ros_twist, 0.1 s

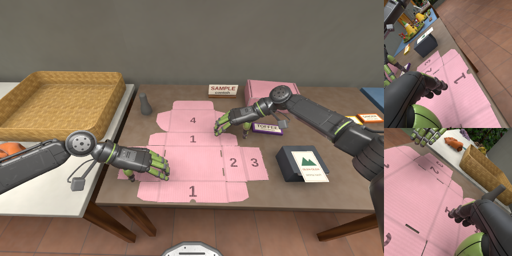R 529 -154 65, -2 20 -98, 0 98 20, 96, tips 15 -12 123, 21 106 124, 4 106 125, -13 107 122, -28 104 102. L 344 140 71, 0 -21 -98, 1 98 -21, 96, tips 15 12 123, 21 -106 124, 4 -106 125, -13 -107 122, -28 -104 102. Base. Head 0 49. Camera 101 1 593, 66 0 -75, 0 -100 0

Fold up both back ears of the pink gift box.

right_twist: {linear: {x: 0.000, y: 0.000, z: 0.000}, angular: {x: 0.00, y: 0.00, z: 0.00}}
right_gripper: {position: 0.096}
right_thumb: {thumb_x: 0.000, thumb_y: 0.000, thumb_z: 0.000}
right_index: {index_x: 0.000, index_y: 0.000, index_z: 0.000}
right_middle: {middle_x: 0.000, middle_y: 0.000, middle_z: 0.000}
right_ring: {ring_x: 0.000, ring_y: 0.000, ring_z: 0.000}
right_little: {little_x: 0.000, little_y: 0.000, little_z: 0.000}
left_twist: {linear: {x: 0.000, y: 0.000, z: 0.000}, angular: {x: 0.00, y: 0.00, z: 0.00}}
left_gripper: {position: 0.096}
left_thumb: {thumb_x: 0.000, thumb_y: 0.000, thumb_z: 0.000}
left_index: {index_x: 0.000, index_y: 0.000, index_z: 0.000}
left_middle: {middle_x: 0.000, middle_y: 0.000, middle_z: 0.000}
left_ring: {ring_x: 0.000, ring_y: 0.000, ring_z: 0.000}
left_little: {little_x: 0.000, little_y: 0.000, little_z: 0.000}
cmd_vel: {linear: {x: 0.000, y: 0.000}, angular: {z: 0.00}}
head: {pan: 0.00, tilt: 0.00}
